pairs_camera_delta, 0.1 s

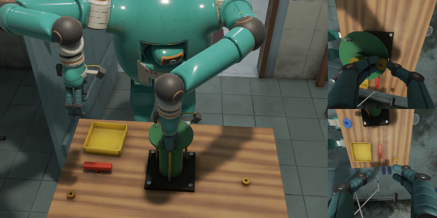R -231 -12 1123, 0 74 67, -9 67 -74, 46, tips 0 -32 146, 12 31 147, -12 31 147. L 17 97 1154, 2 63 78, -6 78 -62, 15, tips 0 16 144, 12 -16 146, -12 -15 146. Base. Camera 1049, -1 -74 -67

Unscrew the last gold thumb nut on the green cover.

R: position x=+0 y=+0 z=-1 grip=+1 thumb thumb_x=+0 thumb_y=+0 thumb_z=+0 index index_x=+0 index_y=+1 index_z=+0 middle middle_x=+0 middle_y=+0 middle_z=+0 | L: position x=+2 y=+0 z=+0 rotation rx=-0.2 ry=-22.2 rz=-20.2 grip=-14 thumb thumb_x=+0 thumb_y=-23 thumb_z=-11 index index_x=+0 index_y=+18 index_z=-8 middle middle_x=+0 middle_y=+18 middle_z=-8 | base forward=+0 left=+0 turn_left=+0.0
